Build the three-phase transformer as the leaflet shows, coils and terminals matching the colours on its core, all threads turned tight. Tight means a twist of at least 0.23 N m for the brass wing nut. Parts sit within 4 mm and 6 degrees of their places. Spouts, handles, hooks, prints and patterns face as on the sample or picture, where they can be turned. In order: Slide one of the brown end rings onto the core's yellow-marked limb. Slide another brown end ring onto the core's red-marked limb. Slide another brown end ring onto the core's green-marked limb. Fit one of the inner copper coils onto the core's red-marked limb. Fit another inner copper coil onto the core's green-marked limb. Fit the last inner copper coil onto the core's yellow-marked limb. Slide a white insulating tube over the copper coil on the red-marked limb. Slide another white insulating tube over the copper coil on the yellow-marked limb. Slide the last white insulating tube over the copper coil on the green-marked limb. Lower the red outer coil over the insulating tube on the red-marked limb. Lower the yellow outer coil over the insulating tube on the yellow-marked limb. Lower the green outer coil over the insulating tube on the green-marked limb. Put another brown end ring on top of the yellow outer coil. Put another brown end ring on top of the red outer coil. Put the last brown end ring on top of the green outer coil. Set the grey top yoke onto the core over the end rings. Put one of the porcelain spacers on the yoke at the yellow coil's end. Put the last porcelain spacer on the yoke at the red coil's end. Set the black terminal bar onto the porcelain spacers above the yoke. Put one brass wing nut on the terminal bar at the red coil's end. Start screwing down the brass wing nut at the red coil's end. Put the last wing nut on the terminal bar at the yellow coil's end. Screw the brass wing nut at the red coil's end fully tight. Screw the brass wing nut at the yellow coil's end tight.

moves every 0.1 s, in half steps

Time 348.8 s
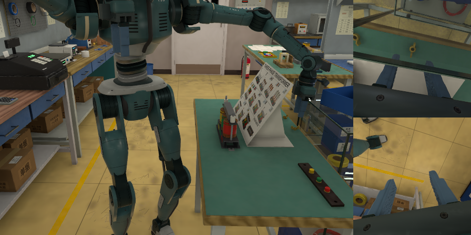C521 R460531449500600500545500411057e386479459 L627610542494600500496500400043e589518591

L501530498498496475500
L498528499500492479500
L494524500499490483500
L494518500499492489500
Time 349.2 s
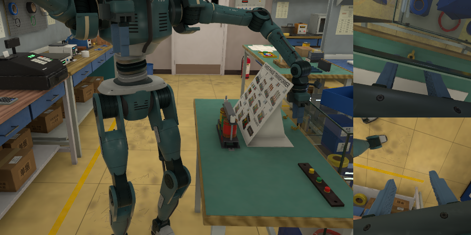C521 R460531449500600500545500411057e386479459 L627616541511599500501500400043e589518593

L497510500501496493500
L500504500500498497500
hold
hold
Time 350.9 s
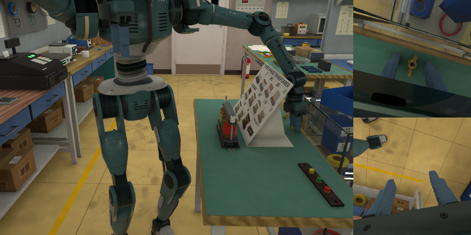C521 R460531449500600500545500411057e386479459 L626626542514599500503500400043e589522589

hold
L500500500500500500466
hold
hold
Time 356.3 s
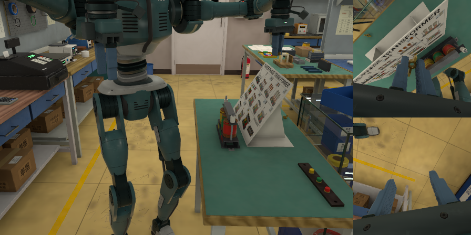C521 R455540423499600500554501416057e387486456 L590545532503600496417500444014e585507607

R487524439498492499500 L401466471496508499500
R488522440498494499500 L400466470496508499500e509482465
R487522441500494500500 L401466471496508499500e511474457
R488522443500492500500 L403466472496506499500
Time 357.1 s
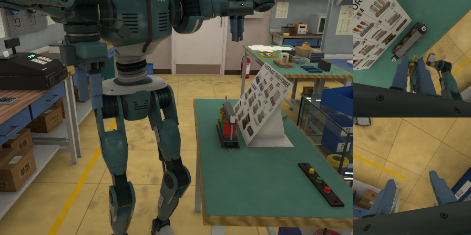C521 R450549401500600500562500421057e395493452 L550531521507599489412501453014e589498585

R496506483 L457486489497504500500
R498504490 L475492492
R501502496500500500500 L490496497
R501500498
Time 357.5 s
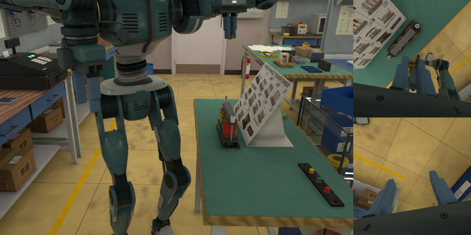C521 R450549399500600500562500422057e396493451 L545529519507599488411501453014e589495580

Re502492501
hold
hold
hold
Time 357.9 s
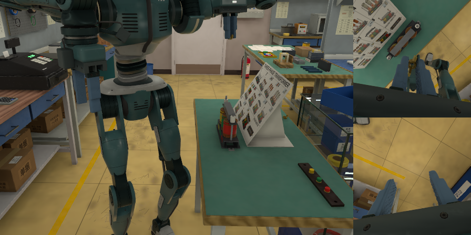C521 R450549399500600500562500422057e396492452 L545529519507599488411501453014e589495580

R500506500e500506500 L500506500e499500504
R500516500e500516500 L500516500e499510504
R500526500e500526500 L500524500e499526502
R500534500e500536500 L500534500e500538500
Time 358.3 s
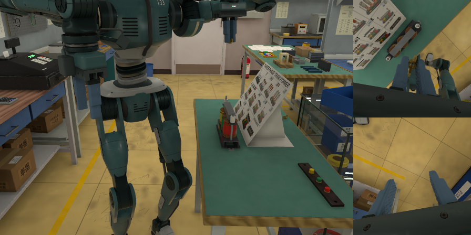C521 R450554399500600500562500422057e396496452 L545534520507599488411501453014e589497580

R500544500e500544500 L500544500e500544500
R500552500e500548500 L500552500e502548501
R500558500e498550499 L500558500e502550501
R500548500e500544500 L500548500e502544501
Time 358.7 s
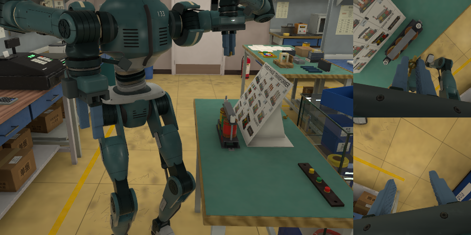C521 R450565399500600500562500422057e396506451 L545545519507599488411501453014e589508580

R500540500e500540500 L500538500e500540500
R500538500e500540500 L500538500e500540500
R500538500e500540500 L500538500e500540500
R500540500e500540500 L500540500e500540500
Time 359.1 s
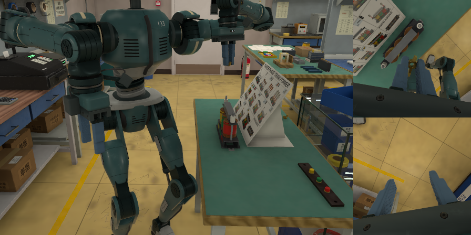C521 R450574399500600500562500422057e396515451 L546554519507599488411501453014e589517580

R500542500e500540500 L500542500e500540500
R500538500e500538500 L500540500e500538500
R500538500e500540500 L500538500e500540500
R500540500e500540500 L500538500e500542500
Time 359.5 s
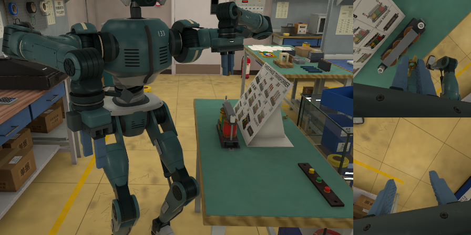C521 R450583399500600500562500422057e396524451 L546563519507599488411501453014e589526580

R500540500e500540500 L500540500e500540500
R500540500e500540500 L500540500e500540500
R500540500e500542500 L500540500e500540500
R500540500e500542500 L500540500e500540500
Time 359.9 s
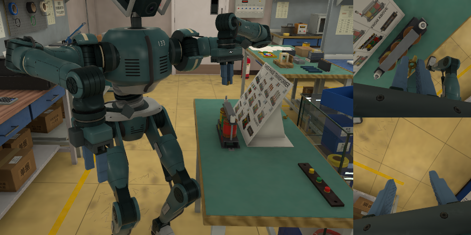C521 R450592399500600500562500422057e396533451 L546572519507599488411501453014e589535580

R500540500e500540500 L500540500e500540500
R500538500e500538500 L500538500e500540500
R500530500e500536500 L500530500e498536499
R500518500e502526501 L500518500e498526499
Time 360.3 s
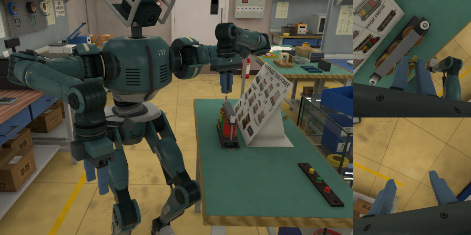C521 R450599399500600500562501422057e396542451 L546579519507599488411501453014e589543580

hold
hold
hold
hold
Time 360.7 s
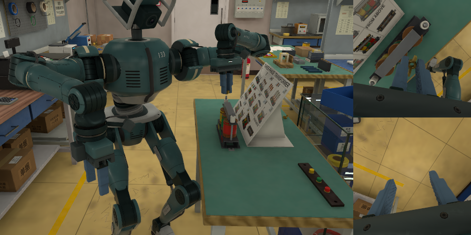C521 R450599399500600500562500422057e396543452 L546579519507599488411501454014e589544580

hold
B500500501
B501500506
B501499515
B502498526
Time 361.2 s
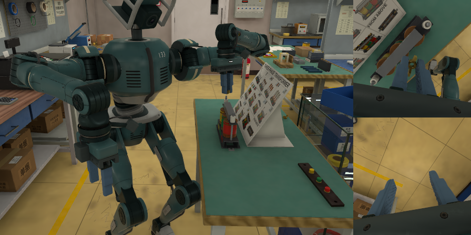C521 R453600399500600500564500423057e399543450 L546579521507599488412501452014e588545583

B504498537
B505498547
B505497556
B506496562
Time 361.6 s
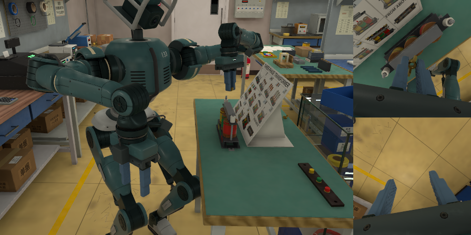C521 R476600398500600500574501433057e415543441 L552579532509599489420501440014e585545599

B507496568
B507496573
B507496576
B507496577
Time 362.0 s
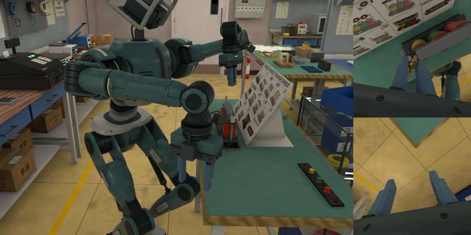C521 R512600403499600500587501451057e443543431 L556579550511599491435501424014e574545622

B507496577
B507496576
B507496573
B507496567
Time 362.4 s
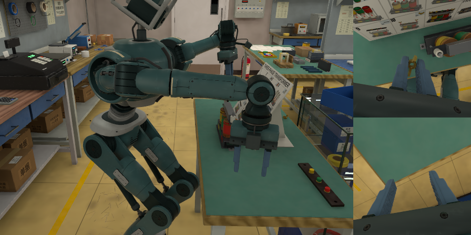C521 R547600416499600500596501472057e474543428 L557579570513599494454501411014e557545644

B506496561
B505497554
B504498545
B504498535
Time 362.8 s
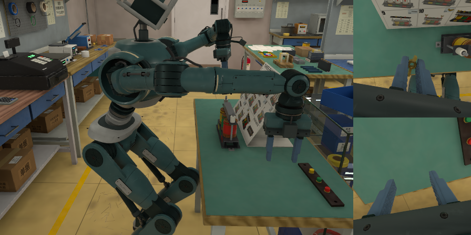C521 R571600431499600500599501488057e496543430 L554579584513599496470501405014e542545657

B503498525
B501499514
B503500506
B514500507
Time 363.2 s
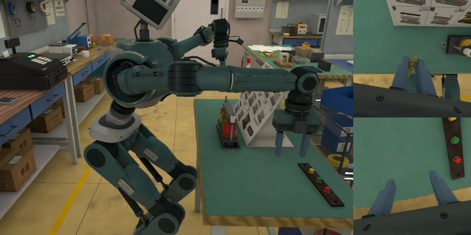C521 R578599436500600500600500494057e503543432 L553579588514599497475501403014e537545661

B529500513
B541500519
B543500520
B534500516
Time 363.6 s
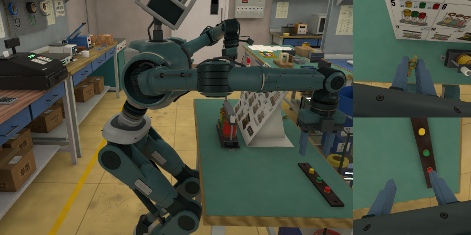C521 R599600438500600500600500499057e524543430 L567579589514599498480501402014e547545661

B518500508
hold
hold
hold
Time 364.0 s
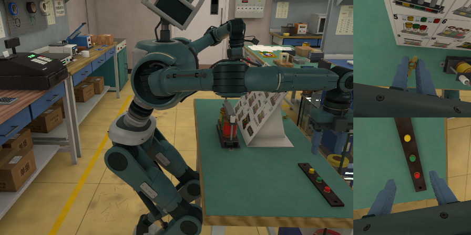C521 R604600439500600500600500500057e530543430 L570579589514599498481501402014e550545661

hold
hold
R500506500
R502516501
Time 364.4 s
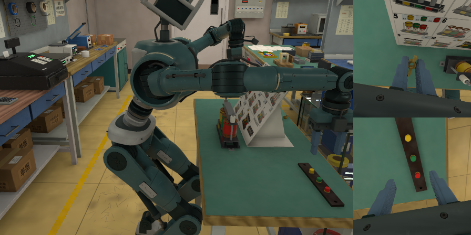C521 R604600439500600500600500500057e530543430 L570579589514599498481501402014e549545661

R502532504500498500500
R505546507
R505558507500498500500
R505562507500498500500
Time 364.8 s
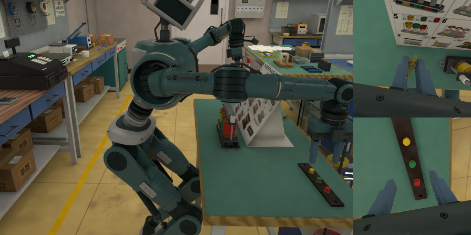C521 R605610440500600500600500501057e532547430 L570579589514599498481501402014e549545661

R503558505
R502548504
R502538501
R500532500
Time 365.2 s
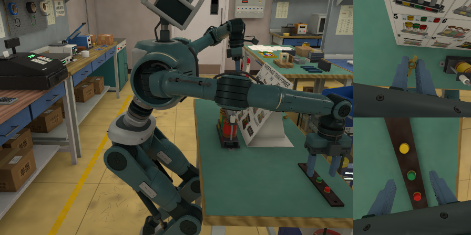C521 R606620441500600500600500502057e533552431 L570579589514599498481501402014e550545661

R500530500
R500526500
R500518500
R500510500
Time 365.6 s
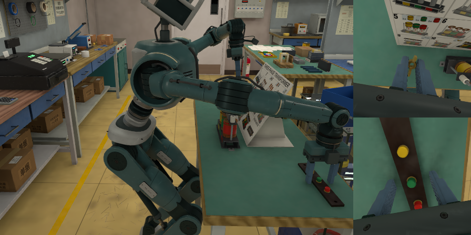C521 R606626441499600500600501502057e534555431 L570579589514599498481501402014e550545661

R500504500
hold
R500500500500498500470
R500500500
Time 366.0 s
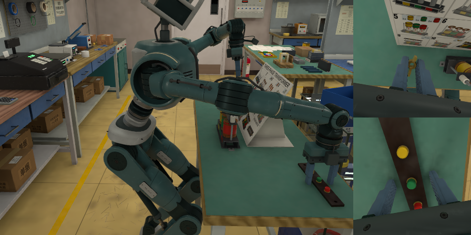C521 R606627441500600500600500502054e534555431 L570579589514599498481501402014e550545661

hold
hold
hold
hold
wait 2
